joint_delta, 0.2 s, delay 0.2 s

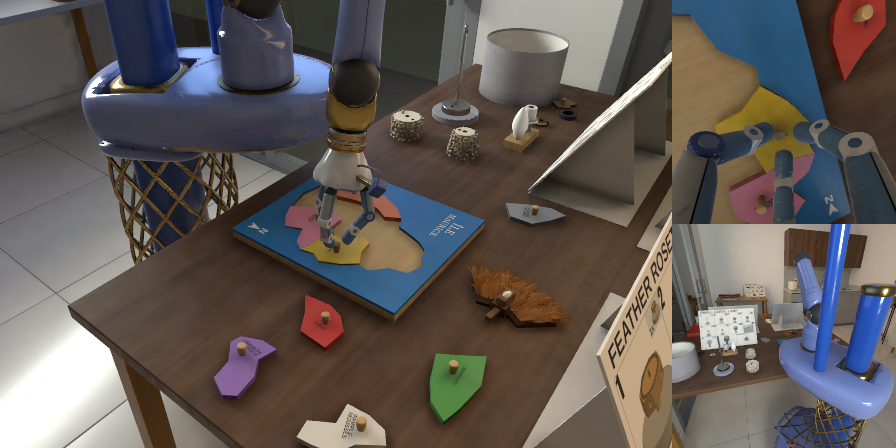R joints 27 40 -22 134 27 3 98, 256 -290 58, -8 -22 -97, -97 -19 12, 21, tips 0 -19 146, 16 9 146, -16 9 147. Torso joints 591. Base. Camera 369 -1007 602, -13 80 -58, 99 15 0

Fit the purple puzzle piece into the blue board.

R562488462454463530444502t500500500i501501500m500500500 B500500500
